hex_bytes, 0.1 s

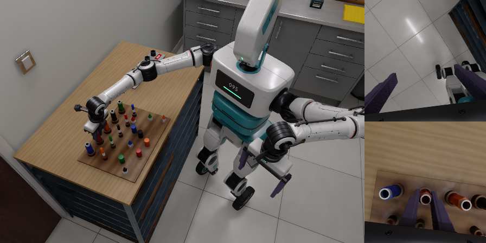R -410 1065 764, -22 97 9, 37 -1 93, 23. L 272 821 410, 0 100 0, -67 0 74, 128. Base. Camera 1129, 1 78 63, 100 -1 0

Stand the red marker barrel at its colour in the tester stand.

82F80B761800800800DBE800800800800800800000800800800
